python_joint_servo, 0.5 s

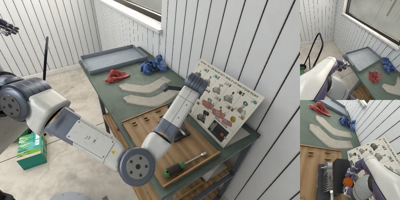R joints -18 60 45 89 78 -80 -30, 405 -630 197, -1 0 -100, 99 15 -1, 19, tips 16 29 124, 24 62 125, 6 64 125, -10 40 59, -21 40 53. L joints 47 71 -15 121 80 -73 85, 518 273 437, 25 -73 -64, -91 -41 11, 96, tips 15 12 123, 21 -106 124, 4 -106 125, -13 -107 122, -28 -104 102. Torso joints 789. Camera -219 -630 739, 75 18 -63, 23 -97 0
right.servo_j([-0.315, 1.051, 0.790, 1.558, 1.358, -1.391, -0.517])
right.gripper.move(0.019)
right.move_thumb(0.016, 0.029, 0.124)
right.move_index(0.024, 0.062, 0.125)
right.move_middle(0.006, 0.064, 0.125)
right.move_ring(-0.010, 0.040, 0.059)
right.move_little(-0.021, 0.040, 0.053)
left.servo_j([0.821, 1.237, -0.259, 2.119, 1.392, -1.273, 1.486])
left.gripper.move(0.096)
left.move_thumb(0.015, 0.012, 0.123)
left.move_index(0.021, -0.106, 0.124)
left.move_middle(0.004, -0.106, 0.125)
left.move_ring(-0.013, -0.107, 0.122)
left.move_little(-0.028, -0.104, 0.102)
torso.move(0.789)

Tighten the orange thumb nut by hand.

right.servo_j([-0.266, 1.017, 0.622, 1.869, 0.595, -1.579, 0.857])
right.gripper.move(0.004)
right.move_thumb(0.017, 0.042, 0.121)
right.move_index(0.023, 0.056, 0.123)
right.move_middle(0.006, 0.058, 0.123)
right.move_ring(-0.011, 0.042, 0.056)
right.move_little(-0.021, 0.040, 0.052)
left.servo_j([0.823, 1.237, -0.260, 2.120, 1.390, -1.275, 1.487])
